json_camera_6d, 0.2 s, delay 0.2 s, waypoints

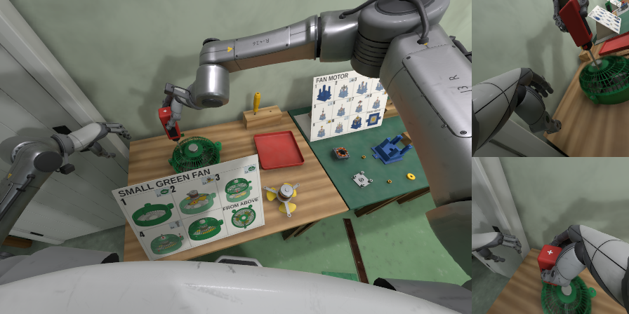R -217 -117 586, -56 62 54, -33 -77 54, 36, tips 14 24 134, 26 75 135, 7 76 136, -11 75 132. L -419 -42 665, 17 28 95, -46 87 -18, 64, tips 12 -11 134, 25 -91 135, 6 -91 135, -11 -91 131. Base. Head 5 56. Camera 730, 0 -56 -83
{"right": {"position": [-0.217, -0.117, 0.586], "rotation": [-0.757, -0.124, -0.642, -0.333, -0.772, 0.541], "gripper": 0.036, "thumb": [0.014, 0.024, 0.134], "index": [0.026, 0.075, 0.135], "middle": [0.007, 0.076, 0.136], "ring": [-0.011, 0.075, 0.132]}, "left": {"position": [-0.419, -0.042, 0.665], "rotation": [0.872, 0.405, -0.275, -0.460, 0.871, -0.175], "gripper": 0.064, "thumb": [0.012, -0.011, 0.134], "index": [0.025, -0.091, 0.135], "middle": [0.006, -0.091, 0.135], "ring": [-0.011, -0.091, 0.131]}, "base": [0.000, 0.000, 0.000], "head": [0.082, 0.970]}

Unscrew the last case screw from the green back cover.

{"right": {"position": [-0.287, -0.106, 0.631], "rotation": [-0.758, -0.129, -0.639, -0.320, -0.780, 0.537], "gripper": 0.021, "thumb": [0.019, 0.066, 0.118], "index": [0.023, 0.052, 0.127], "middle": [0.006, 0.062, 0.130], "ring": [-0.012, 0.069, 0.130]}, "left": {"position": [-0.419, -0.042, 0.665], "rotation": [0.873, 0.405, -0.273, -0.460, 0.870, -0.181], "gripper": 0.064, "thumb": [0.012, -0.010, 0.134], "index": [0.025, -0.091, 0.135], "middle": [0.006, -0.091, 0.135], "ring": [-0.011, -0.091, 0.131]}, "base": [0.000, 0.000, 0.000], "head": [0.083, 0.969]}
